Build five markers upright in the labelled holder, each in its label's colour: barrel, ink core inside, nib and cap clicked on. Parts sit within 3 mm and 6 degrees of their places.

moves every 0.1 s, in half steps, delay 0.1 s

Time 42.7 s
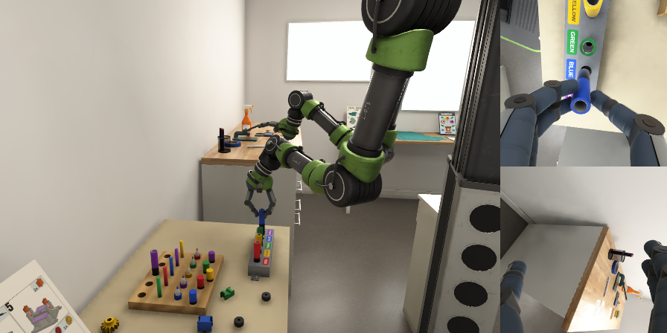C516 R522569588438554556460416537126t500425646i512574647m488574647e606563510 L511615504506600499401506513012t500515645i512486646m488486646e560560424

L500498496
hold
L500498496
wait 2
L500508496504500502500
L500516494506502504500
L500522494
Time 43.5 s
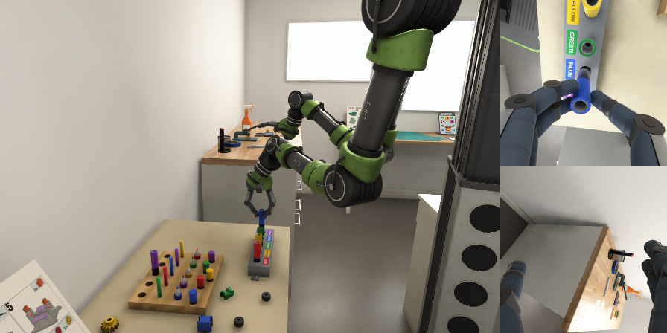C516 R522569588438554556460416537126t500425646i512574647m488574647e606563510 L510616504505600500401505513012t500515645i512486646m488486646e560561422

L500524496
L500530498
L502538498
L502540498
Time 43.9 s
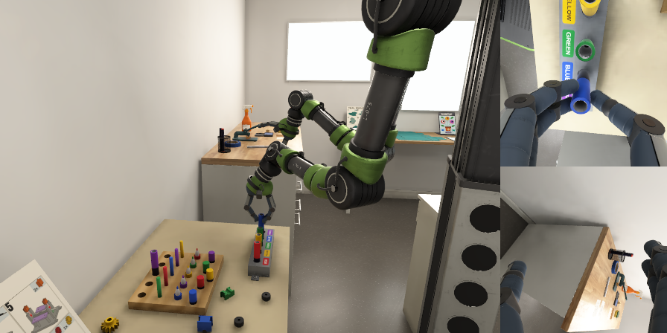C516 R522569587438554556460416537126t500425646i512574647m488574647e606563510 L510621504504600501401504514012t500515645i512486646m488486646e560561422

L502536498
L502524498
hold
hold
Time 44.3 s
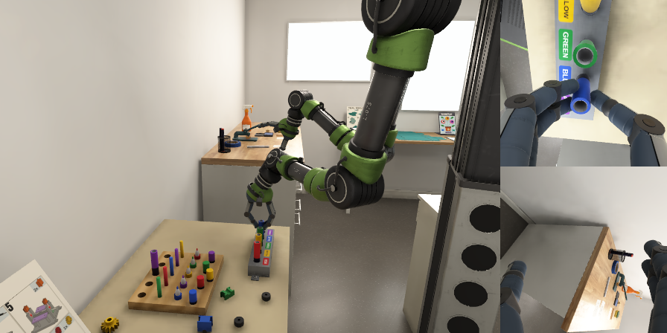C516 R522569588438554556460416537126t500425646i512574647m488574647e606563510 L510626504504600501401504514012t500515645i512486646m488486646e560561422

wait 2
Lt500499500i500501500m500501500
L500498498t500501500i500501500m500501500
Lt500502500i500498500m500498500
Lt500503500i500497500m500497500
Lt500504500i500495500m500495500
Lt500508500i500491500m500492500
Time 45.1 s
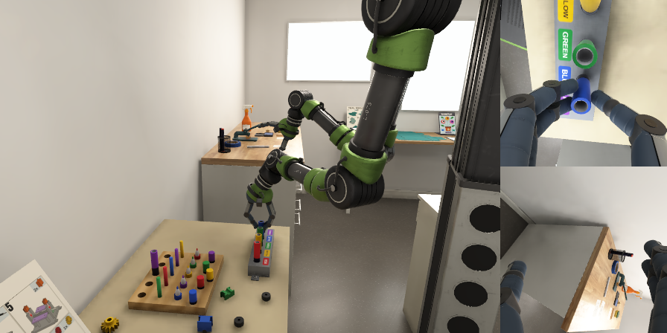C516 R522569587438554556460416537126t500425646i512574647m488574647e606563510 L510626504504600501401504514015t500517645i512485646m488484647e560561422

Lt500508500i500491500m500492500
hold
hold
hold
